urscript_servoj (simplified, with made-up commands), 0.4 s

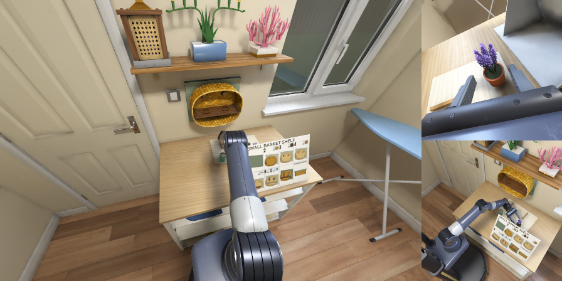R joints 11 84 38 -64 75 119, 636 -314 88, -18 -85 -50, -98 21 -1, 65. Torso joints 579. Base. Head -14 43. Camera 23 132 810, 71 -18 -68, -25 -97 0
servoj([0.2006, 1.4609, 0.6682, -1.1126, 1.3119, 2.0798])
rq_move(103)
set_torso([0.579])
set_base([0.000, 0.000, 0.0000])
set_head([-0.2502, 0.7455])

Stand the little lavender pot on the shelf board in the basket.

servoj([0.2268, 1.5109, 0.6321, -1.1272, 1.2851, 2.0810])
set_head([-0.2524, 0.7458])
